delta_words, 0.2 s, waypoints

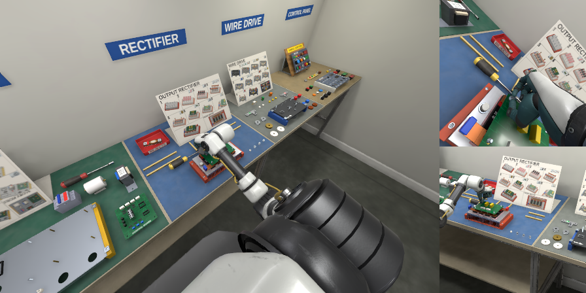R -90 616 516, -6 100 5, -77 -8 64, 0, tips 17 36 106, 19 57 108, 7 45 65, -10 42 59, -22 41 53. Base. Head -40 48. Camera 699, 0 74 67, 100 0 0

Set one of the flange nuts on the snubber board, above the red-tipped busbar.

R left 1 near 1 cw 24 close 1t501502499i500496498m500500501r500500500l500500501 B500500500
